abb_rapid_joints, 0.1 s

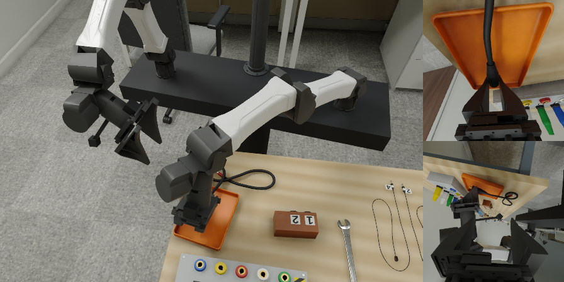R joints 4 21 95 53 36 -88, 450 -158 144, 5 81 -58, -98 -6 -16, 75. L joints 34 74 22 66 101 30, 538 -6 27, 37 -2 -93, 4 100 -1, 21. Camera 854 154 754, -60 -23 -77, -31 95 -4
T_ROB_R: MoveAbsJ [4.3,21.2,95.2,52.9,36.1,-88.5], vmax, fine, tool0;
T_ROB_R: g_MoveTo 75.0;
T_ROB_L: MoveAbsJ [33.7,73.7,21.6,65.6,101.0,29.7], vmax, fine, tool0;
T_ROB_L: g_MoveTo 20.7;

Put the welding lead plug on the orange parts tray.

T_ROB_L: MoveAbsJ [33.7,73.7,21.9,65.1,101.0,29.7], vmax, fine, tool0;
T_ROB_L: g_MoveTo 37.8;
